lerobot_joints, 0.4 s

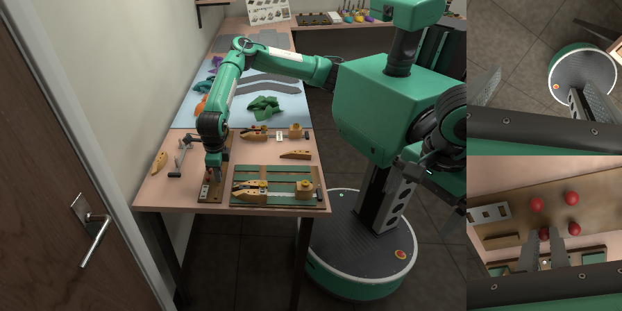R joints 111 18 -115 80 -66 76 83, 661 -70 853, 0 1 -100, -48 -88 -1, 14. L joints 149 74 -114 117 120 -112 46, 398 399 1058, 0 0 -100, 0 -100 0, 110. Torso joints 454. Base. Camera 828 599 1492, -25 -74 -63, -93 37 -7
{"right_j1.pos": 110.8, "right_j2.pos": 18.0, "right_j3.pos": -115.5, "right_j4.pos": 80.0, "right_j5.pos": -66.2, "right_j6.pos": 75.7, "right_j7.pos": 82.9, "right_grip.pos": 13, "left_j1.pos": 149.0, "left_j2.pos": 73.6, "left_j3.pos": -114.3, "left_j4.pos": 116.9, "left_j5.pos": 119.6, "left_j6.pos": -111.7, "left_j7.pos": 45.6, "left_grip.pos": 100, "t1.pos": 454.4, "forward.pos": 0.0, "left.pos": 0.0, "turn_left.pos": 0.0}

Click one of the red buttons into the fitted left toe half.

{"right_j1.pos": 111.9, "right_j2.pos": 18.0, "right_j3.pos": -114.8, "right_j4.pos": 79.6, "right_j5.pos": -65.4, "right_j6.pos": 77.0, "right_j7.pos": 82.7, "right_grip.pos": 0, "left_j1.pos": 149.1, "left_j2.pos": 73.6, "left_j3.pos": -114.3, "left_j4.pos": 116.9, "left_j5.pos": 119.6, "left_j6.pos": -111.8, "left_j7.pos": 45.6, "left_grip.pos": 100, "t1.pos": 454.5, "forward.pos": -0.1, "left.pos": 0.0, "turn_left.pos": 0.0}
